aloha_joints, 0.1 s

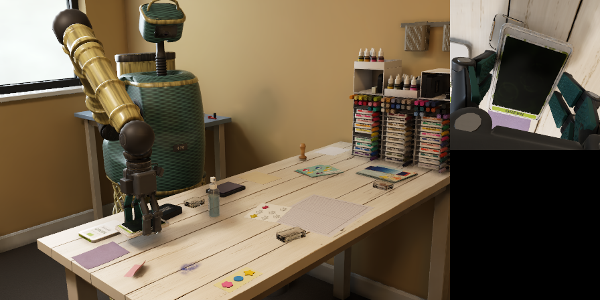R joints 141 22 7 93 -29 -52 -90, 793 -368 50, 0 -1 -100, 98 18 -1, 83. Torso joints 413. Base. Camera 1969 -744 542, -86 46 -24, 48 88 -3
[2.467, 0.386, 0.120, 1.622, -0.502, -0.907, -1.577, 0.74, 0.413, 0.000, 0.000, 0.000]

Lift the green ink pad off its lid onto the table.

[2.394, 0.335, 0.162, 1.512, -0.464, -0.939, -1.542, 0.66, 0.413, 0.000, 0.000, 0.000]
